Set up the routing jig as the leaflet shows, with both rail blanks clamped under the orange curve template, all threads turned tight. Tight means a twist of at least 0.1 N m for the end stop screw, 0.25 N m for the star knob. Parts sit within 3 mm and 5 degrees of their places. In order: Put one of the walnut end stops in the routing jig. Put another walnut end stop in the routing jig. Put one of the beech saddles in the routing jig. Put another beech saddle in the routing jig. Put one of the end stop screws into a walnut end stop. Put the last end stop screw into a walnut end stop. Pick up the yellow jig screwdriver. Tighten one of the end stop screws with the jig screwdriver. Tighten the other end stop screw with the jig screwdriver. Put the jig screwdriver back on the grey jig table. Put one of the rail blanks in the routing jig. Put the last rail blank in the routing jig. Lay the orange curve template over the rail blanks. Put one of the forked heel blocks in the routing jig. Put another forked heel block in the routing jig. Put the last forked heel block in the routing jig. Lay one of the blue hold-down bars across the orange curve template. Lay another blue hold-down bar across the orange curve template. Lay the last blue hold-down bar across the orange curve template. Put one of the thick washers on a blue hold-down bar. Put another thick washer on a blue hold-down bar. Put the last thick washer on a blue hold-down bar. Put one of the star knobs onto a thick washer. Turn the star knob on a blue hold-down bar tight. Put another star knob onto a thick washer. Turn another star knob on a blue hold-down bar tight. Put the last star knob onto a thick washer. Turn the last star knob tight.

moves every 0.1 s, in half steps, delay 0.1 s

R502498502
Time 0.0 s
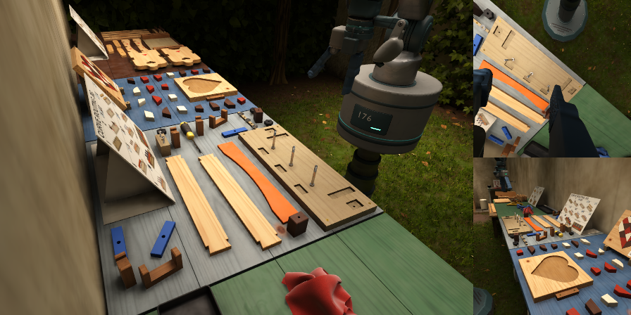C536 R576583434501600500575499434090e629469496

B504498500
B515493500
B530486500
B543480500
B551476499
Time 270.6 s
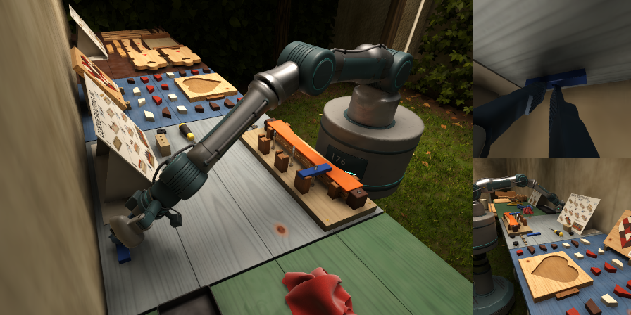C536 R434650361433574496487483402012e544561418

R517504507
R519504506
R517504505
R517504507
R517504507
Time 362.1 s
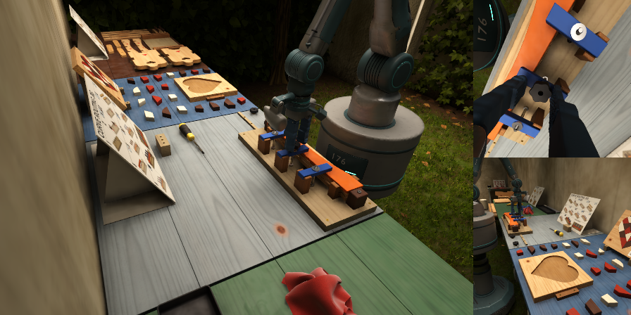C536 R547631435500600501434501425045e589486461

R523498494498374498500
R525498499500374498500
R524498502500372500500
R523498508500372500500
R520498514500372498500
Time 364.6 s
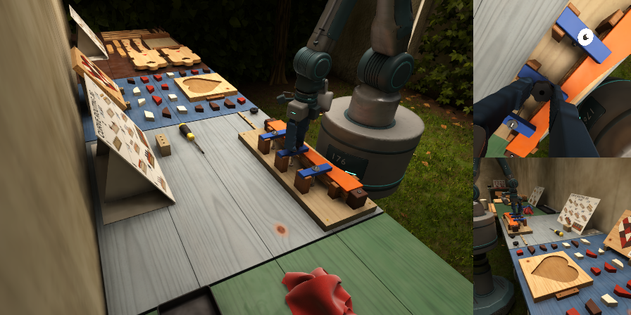C536 R553631442500600501573499568035e593484465

R510498488498616502500
R508498487498616502500
R505498487498616502500
R503498486498616502500
R498498487498618502500
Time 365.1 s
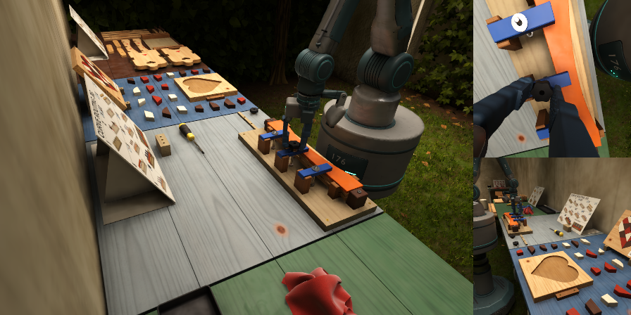C536 R554631438501600501599499486035e594484463

R496498489500618502500
R496498491500610502500
R497498495500580502500
R502498500500546502500
R504498501502526502500
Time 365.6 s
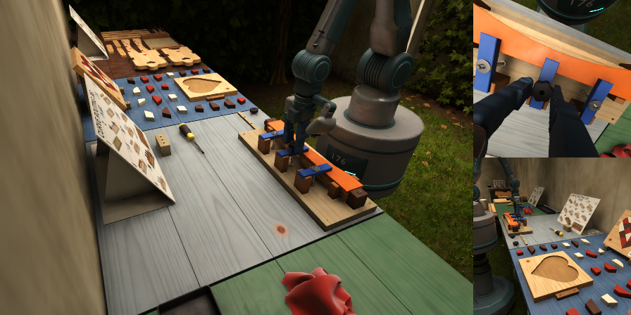C536 R552631435501600500548499412035e592485461

R502498500500500500500
hold
hold
hold
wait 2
R500496500500540500500
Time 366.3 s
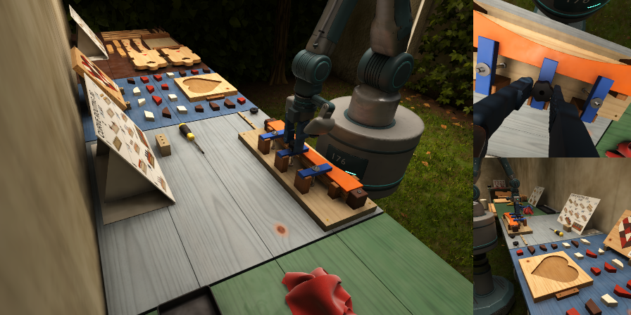C536 R552631435501600500546500411035e592485461

R496496499500574500500
R498496502502566500500
hold
R506496503
hold
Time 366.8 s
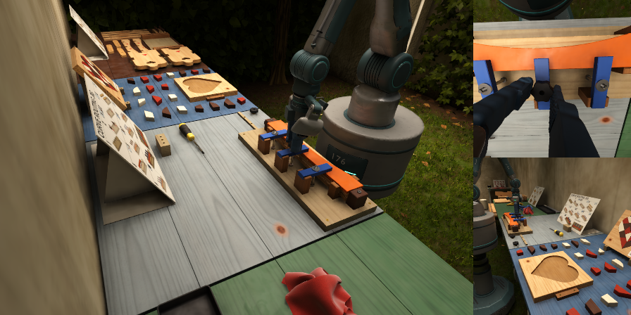C536 R550631435500600500513500401035e591485461

hold
R502496502500530500500
R500496502500552500500
R500496502500546500500
hold
hold
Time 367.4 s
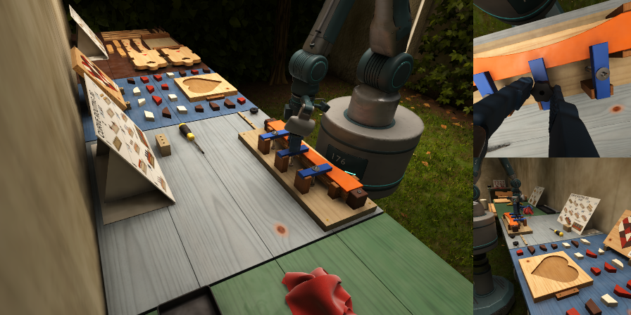C536 R549631435500600500491500400035e591485461

hold
R502498500500500500500
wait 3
R502498500500500500511
hold
hold
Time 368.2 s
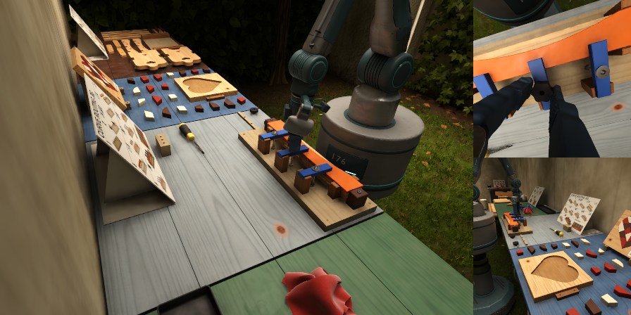C536 R549631435500600500490500401035e591485461

hold
hold
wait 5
R502498502500504500500
R502498502502506500500
hold
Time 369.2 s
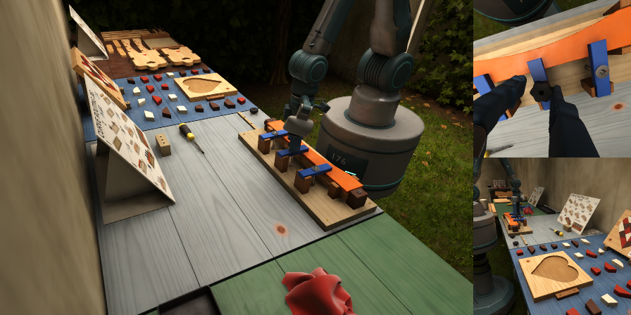C536 R549631435500600500488500401046e590485461

hold
hold
R504474503
R503450507500498500500
R499428528500488502500
R491428557500474500500
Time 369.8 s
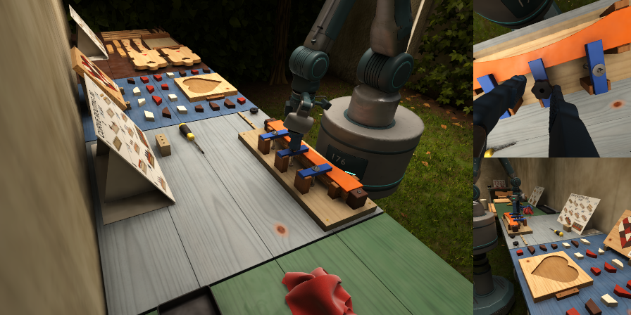C536 R549629435501600500487500401046e594484463

R483460592500458500500
R476496616500446498500
R476520630502442498500
R475522632502440500500
R477524632502440500500
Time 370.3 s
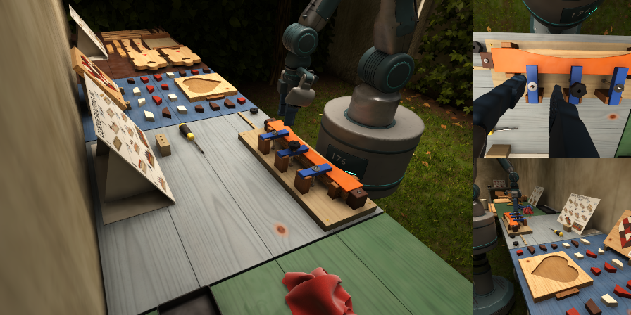C536 R545620457501600499524499403046e601481474

R477522634502438500500
R475524634504438501500
R475522632504440503500
R477524632504440501500
R477522632504440501500
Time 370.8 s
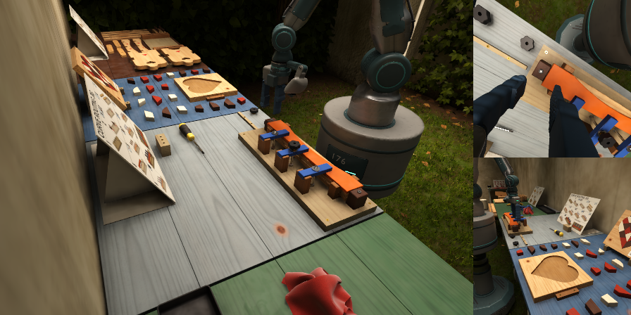C536 R539626490500600498569499428046e592483484

R477524632504440501500
R477522632504440501500
R477522634504438501500
R478524630504440501500
R480534618504446501500
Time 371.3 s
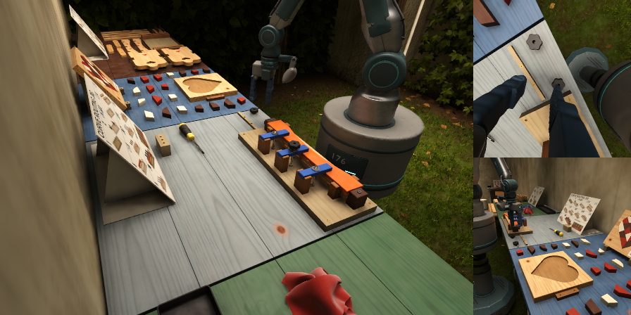C536 R533632523500600499596499473046e581489500

R482544598504456501500
R488548565502470500500
R496542532502484500500
R500526510
hold
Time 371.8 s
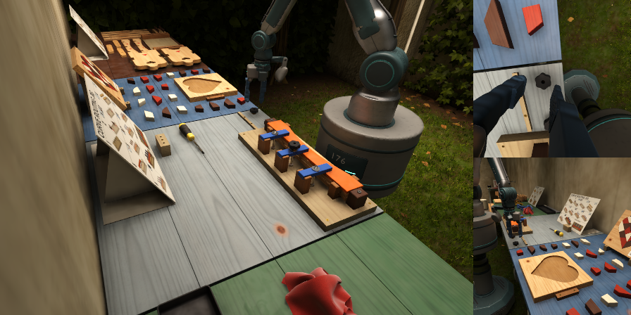C536 R529642543501600499600499505046e572498515

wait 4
R502498498
hold
R502498498
hold
hold
R502514498
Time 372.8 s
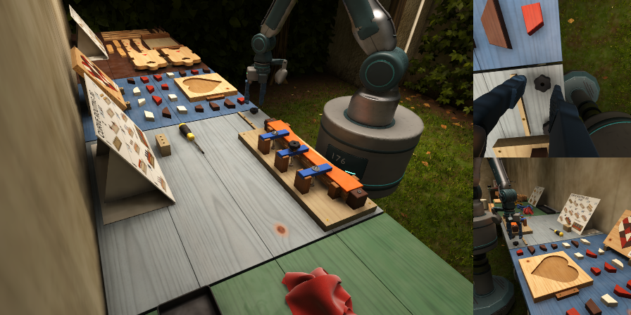C536 R529644544500600500600500506046e571499515

R500530498500500502500
R500540498
R500536500
R500528498
R498518498
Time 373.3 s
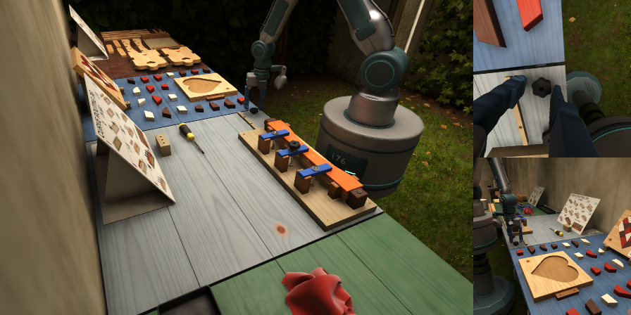C536 R529651543500600500600500506046e567503518

R498508500
hold
hold
R504496501500500500460
R504498499500500500460
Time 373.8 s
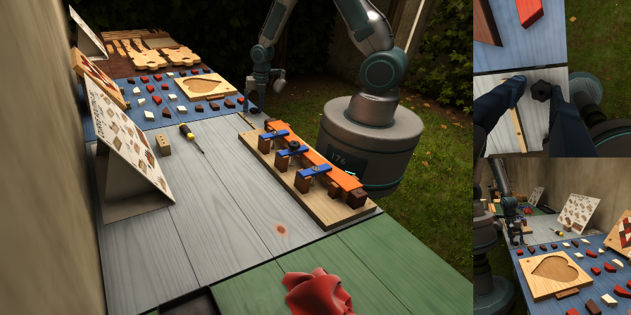C536 R528654543500600500600500506046e565505519

R502498498500500500460
R502498498500500500462
hold
R502498500
hold
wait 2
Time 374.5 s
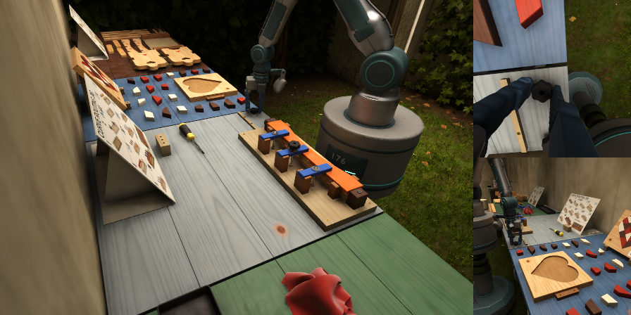C536 R528654543500600500600500506035e565505519

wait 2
R503482496
R504464491502496500500
R506442469502484500500
R511430443500470500500
R514428415500456500500
R518436395498446500500
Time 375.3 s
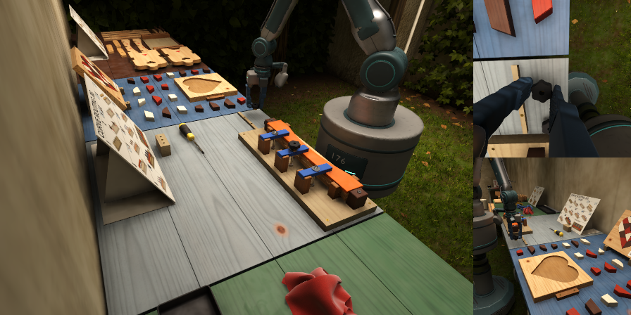C536 R529644537500600501599500516035e571497511

R518446385498440498500
R517456389498440498500
R515466407498450500500
R514476427496462499500
R510484447496472499500
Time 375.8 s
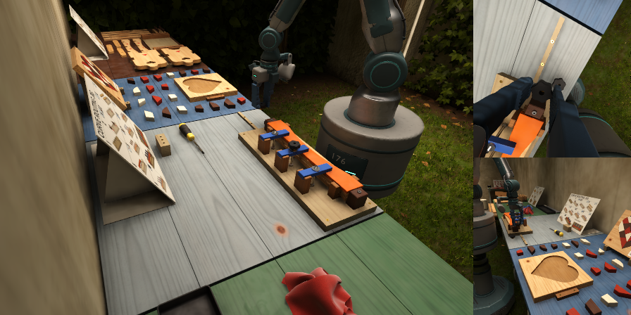C536 R532631511500600502580499560035e582487494

R507488454498476500500
R511484443498470500500
R514478423500460500500
R517472399500448500500
R518470383498440500500
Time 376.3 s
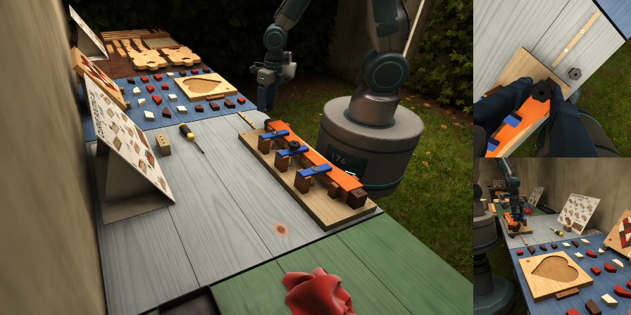C536 R534627496500600501561499579035e588484487

R518474385496440499500
R517480399496446499500
R514490425496462499500
R509498451498476500500
R504500476498488500500
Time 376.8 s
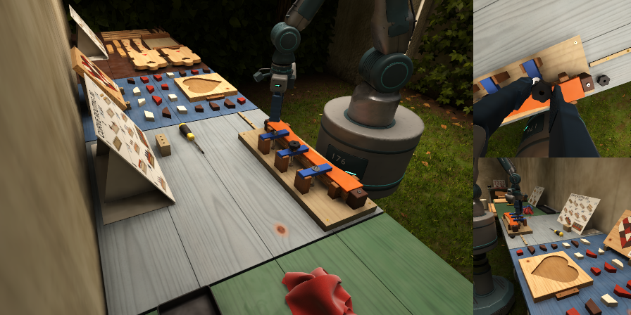C536 R538622471500600501519499598035e595482477

hold
R502498500
hold
hold
R504512501
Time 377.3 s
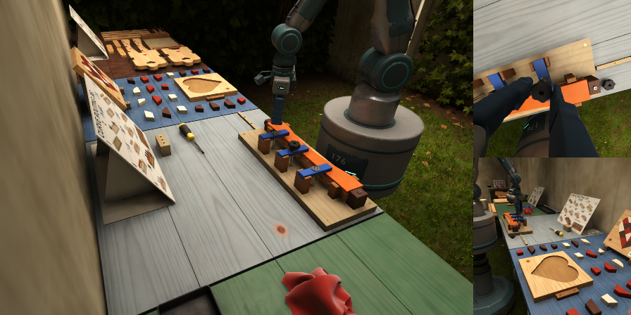C536 R538623468500600500513500599035e595482476

R504526501
R504532501498500502500
R502526498
R504520501
R504516501
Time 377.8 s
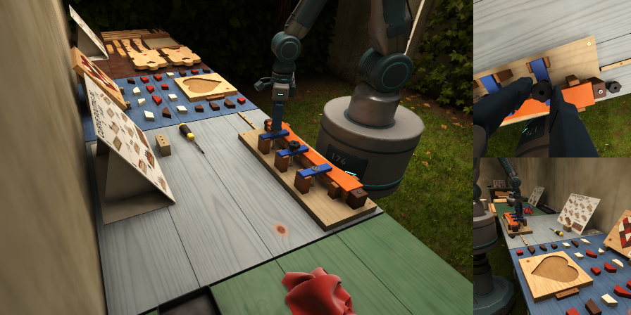C536 R538628468500600499514501599035e589484476

hold
hold
R511504498500546498500
R517504495502592498500
R520504492502618498500
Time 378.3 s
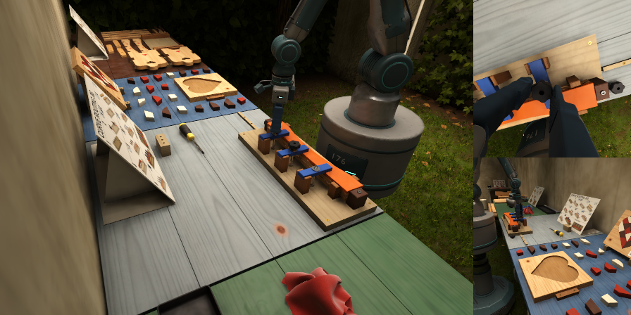C536 R539630468500600499523501597035e588484476

R519504487500620498500
R515504485498620498500
R513504484498620498500
R510504481498620500500
R505504483498620500500
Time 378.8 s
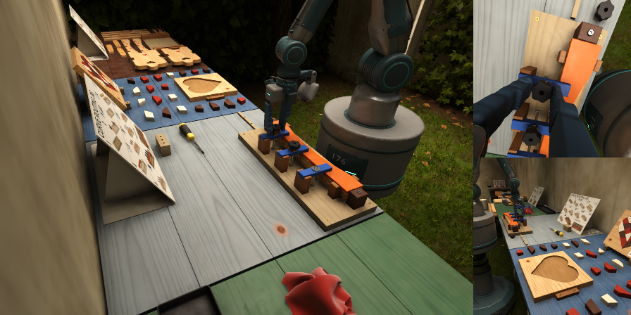C536 R542630465499600501595500530035e590484474

R501504482498620500500
R499504484498620500500
R495504485498622502500
R492504486498622502500
R490504490498622502500
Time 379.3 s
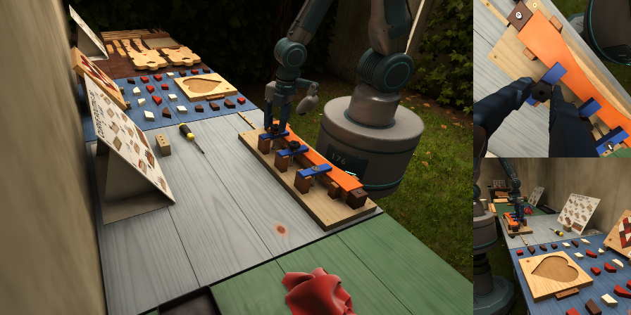C536 R541630461500600501574500433035e588484472

R489504494498620502500
R488504498498620502500
R487504502500620502500
R489504506500622502500
R490504508500622502500
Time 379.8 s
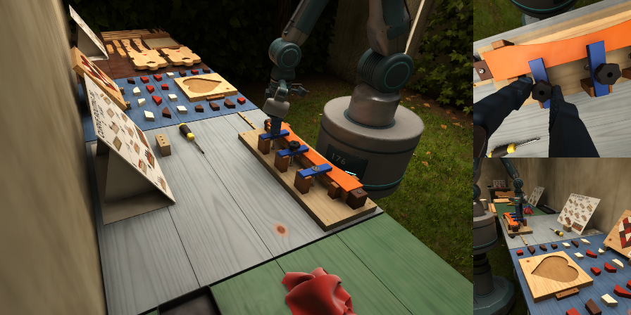C536 R537630459500600501480501402035e586485472

R492504511500622502500
R495504513500622502500
R497504516500622502500
R501504516500620502500
R505504517500620502500
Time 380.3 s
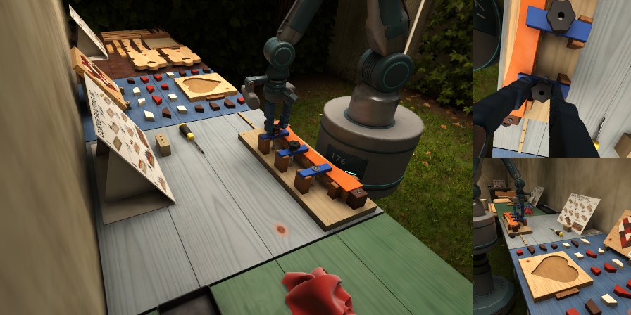C536 R533630462501600500405501468035e584486473

R509504518500622502500
R511504516502622502500
R515504515502622500500
R518504512502620500500
R519504510502614500500
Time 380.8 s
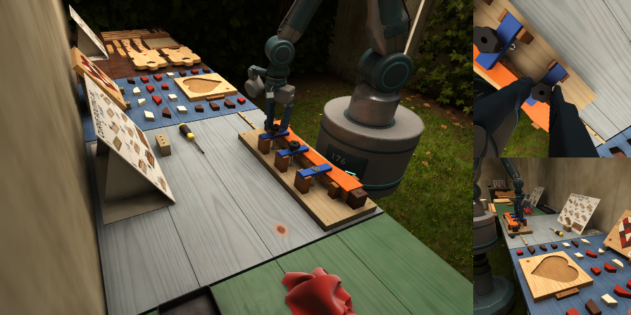C536 R534630467500600499425501566035e585486475

R515504505502574500500
R510504502502532500500
hold
hold
R504504501502500498510
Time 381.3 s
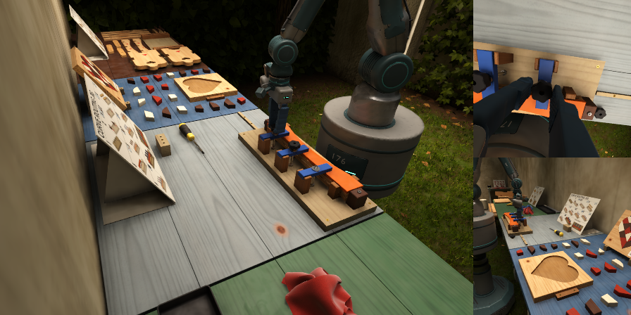C536 R536630468500600499469500595035e586485475

R504504503502492498500
R496504501502452500500
R489504496502406500500
R484498487500378500500
R487496483500372500500
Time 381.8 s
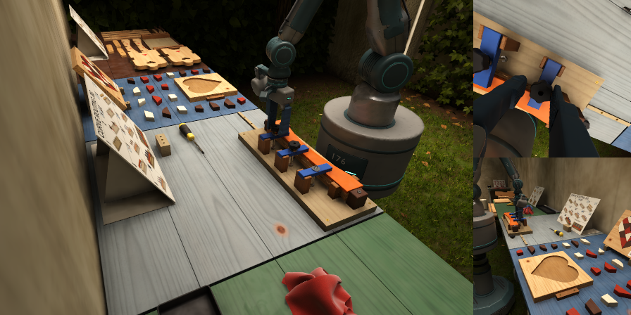C536 R535631467500600500433500574045e584486475

R494496480500372500500
R498498479500372500500
R502498478500372500500
R506498479500372500500
R514498480498372500500
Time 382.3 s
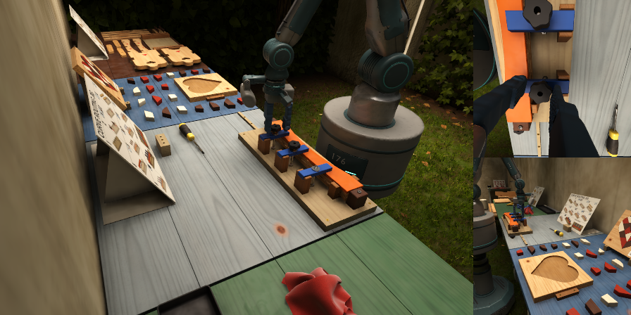C536 R533631462500600501404500472045e583486473

R517498483498372500500
R521498486498372500500
R522498490500372500500
R523498494500374500500
R524496501500374500500
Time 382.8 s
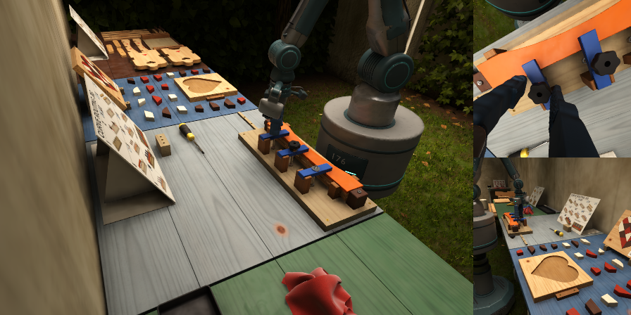C536 R537631459500600500473500404045e585486471

R526496505500372498500
R524498511500372498500
R520500514500372500500
R515498517500372500500
R512496521500372500500
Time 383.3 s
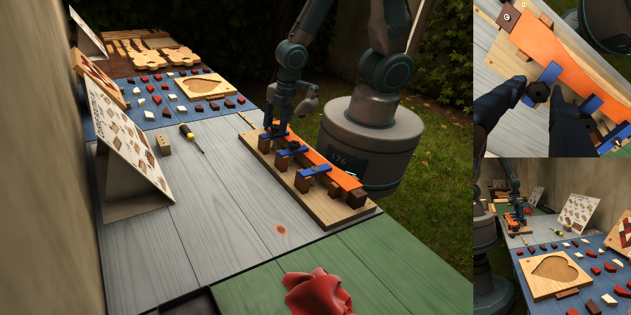C536 R542631461500600500581500442045e588484472

R508496524500372498500
R504498523502372498500
R498500522502372500500
R492500521500372500500
R488498518500372500500
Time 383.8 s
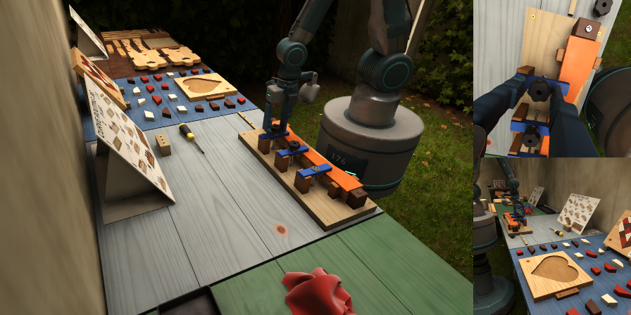C536 R543631466500600500588500547045e589484474

R483496513502372500500
R483496505502380500460
R489498502500422500460
R498498500500476500460
R509498498500546502490
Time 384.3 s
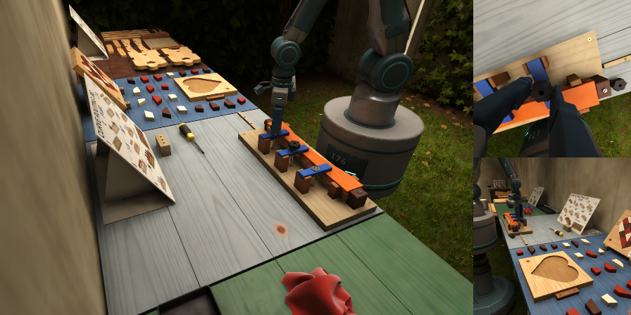C536 R539631468501600500517500598036e587485475

R515498495500596502490
R518498489500624502490
R517498487500630500500
R513498484498628500500
R509498483498628500500
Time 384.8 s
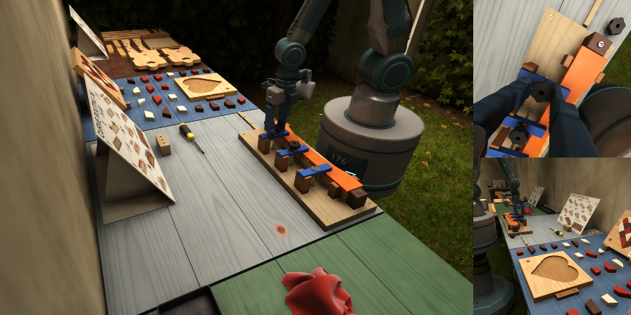C536 R542631466500600501587500550035e588484474

R505498483498628502500
R501498482498628502500
R499498484498628502500
R494498487498630502500
R492498488500630502500
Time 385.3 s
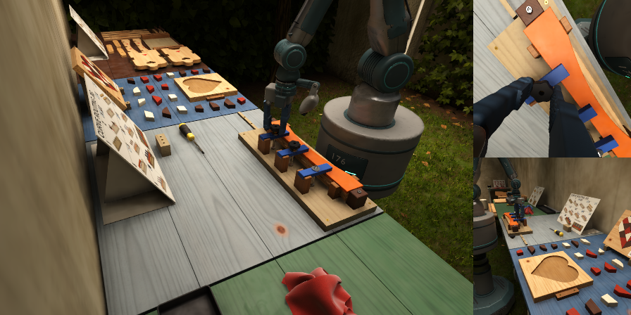C536 R541631461501600500583500445035e588485472

R489498492500630502500
R489498496500628502500
R488498500500628502500
R489498502502628502500
R491498506502630502500
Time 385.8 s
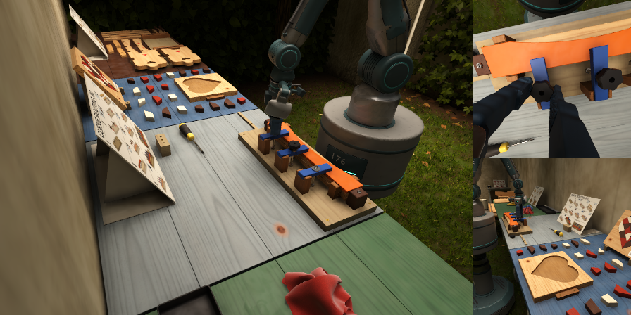C536 R537631459501600500487500401035e585486472

R492498511500630502500
R493498513500630500500
R497498516500630500500
R501498516500630500500
R505498517500630500500
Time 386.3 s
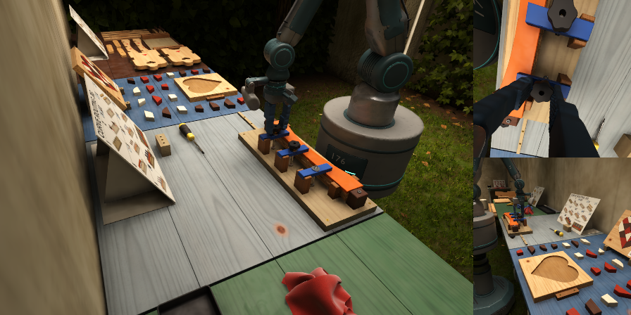C536 R533631463500600500405500468035e583486473

R507498516500628500500
R511498516500628500500
R515498515500630500500
R518498512500630500500
R519498508500620500500
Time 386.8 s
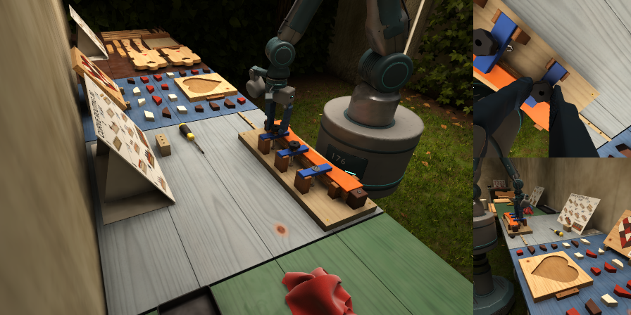C536 R535631467500600500430500571035e584486475

R514498503500578500500
R508498500500534500500
hold
hold
R502498500500500500510
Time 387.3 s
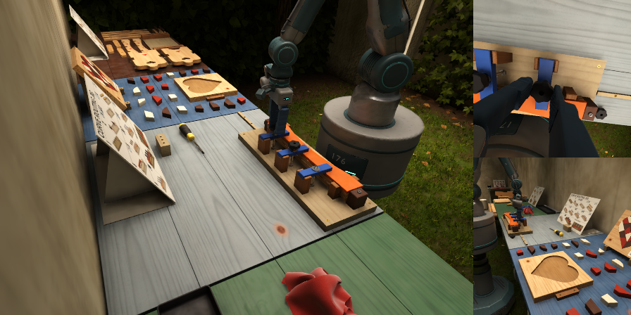C536 R537631468500600500470500595035e585485475

R500498500500492500500
R494498499500454500500
R487498495500410500500
R486498489502386500500
R488498486502380500500
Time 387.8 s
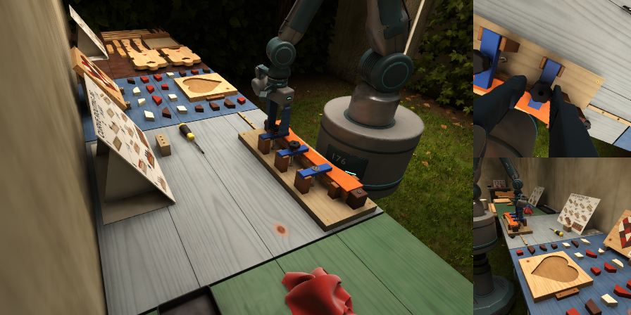C536 R535632468500600500443500582045e584486475

R493498482500380500500
R497498481500382500500
R502498480500382500500
R506498479500382500500
R508498479500382500500
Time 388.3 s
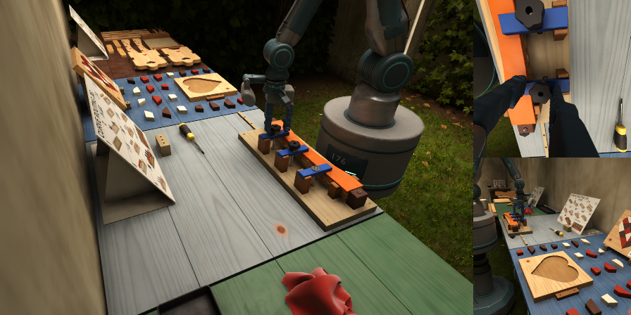C536 R533632463500600501400500492045e583486473

R512496482498382500500
R517496485498380500500
R520498490500380500500
R522498492500382500500
R523498496500382498500
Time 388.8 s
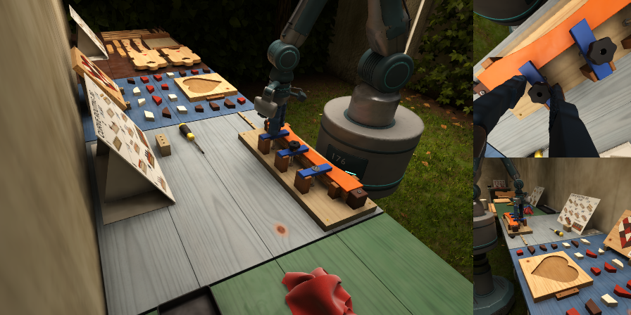C536 R536632459500600500466500406045e584486471

R524498501500382498500
R524498504500382500500
R522498510500382500500
R518498514500380500500
R515498517500380498500
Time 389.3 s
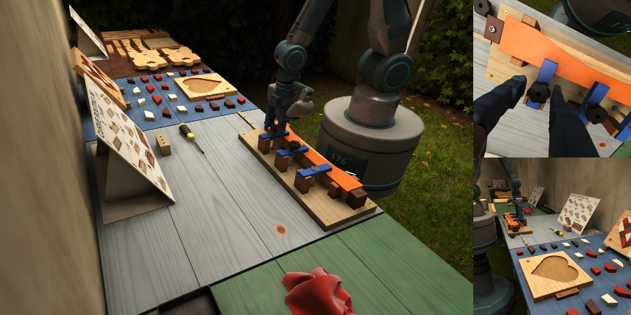C536 R541632460500600500563500423045e587485472

R513496519500382498500
R508498520500382500500
R504498521500382500500
R500498520502380500500
R496498520502380500500
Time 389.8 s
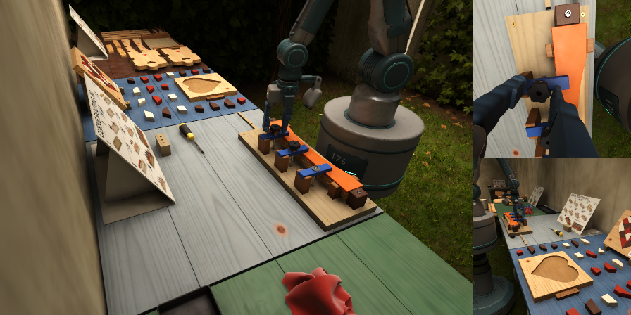C536 R543632464500600499599500515045e589484474

R494498519502382500500
R489498516500382500500
R486498512500382500500
R483498505500388500460
R490496500502426500460
